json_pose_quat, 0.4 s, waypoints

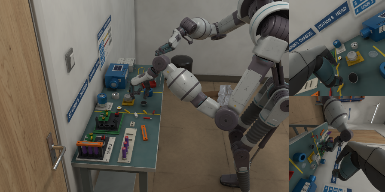R 610 -81 1073, 85 6 -53, 0 100 10, 12, tips 21 35 153, 23 81 154, 9 54 92. L 701 143 891, 3 1 -100, -98 -17 -3, 29, tips 22 -23 153, 22 -90 154, 9 -54 92. Base. Camera 504 1614 1807, 10 -85 -52, -99 -11 -1
{"right": {"position": [0.610, -0.081, 1.073], "rotation": [0.482, 0.022, 0.875, 0.044], "gripper": 0.012, "thumb": [0.021, 0.035, 0.153], "index": [0.023, 0.081, 0.154], "middle": [0.009, 0.054, 0.092]}, "left": {"position": [0.701, 0.143, 0.891], "rotation": [0.013, -0.765, 0.644, -0.010], "gripper": 0.029, "thumb": [0.022, -0.023, 0.153], "index": [0.022, -0.090, 0.154], "middle": [0.009, -0.054, 0.092]}, "base": [0.000, 0.000, 0.000]}

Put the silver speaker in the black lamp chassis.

{"right": {"position": [0.610, -0.082, 1.073], "thumb": [0.021, 0.036, 0.153]}, "left": {"position": [0.669, 0.116, 0.884], "rotation": [0.013, -0.778, 0.628, -0.011], "gripper": 0.034, "thumb": [0.022, -0.021, 0.153], "index": [0.021, -0.096, 0.155], "middle": [0.009, -0.054, 0.093]}}
